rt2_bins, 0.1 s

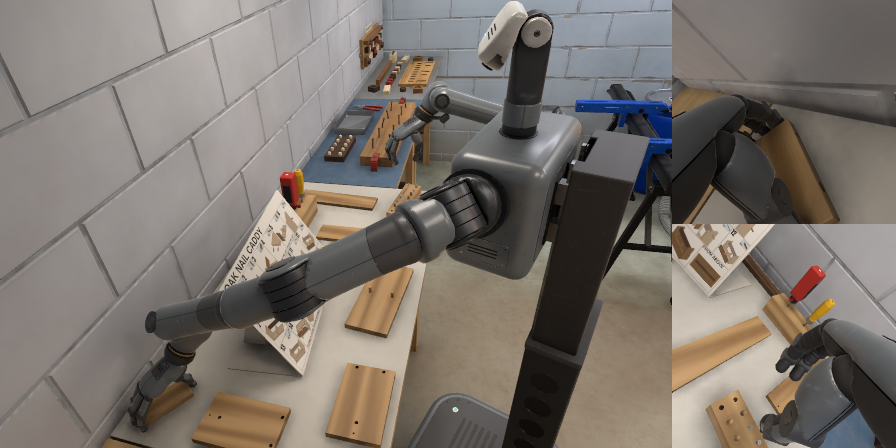R 471 -337 231, 0 0 -100, 77 64 0, 48, tips 17 15 123, 26 79 125, 6 81 124, -16 81 121. L 582 602 11, 5 4 -100, -25 -97 -5, 96, tips 17 23 117, 30 -111 121, 6 -112 123, -18 -106 121. Base. Camera -159 823 892, 52 -64 -57, -81 -58 -8

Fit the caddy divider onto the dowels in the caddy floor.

0 128 128 128 128 128 128 132 128 131 128 128 126 128 128 127 128 128 128 128 128 128 128 128 128 128 0 128 128 128 128 128 128 128 128 128 129 130 128 128 128 128
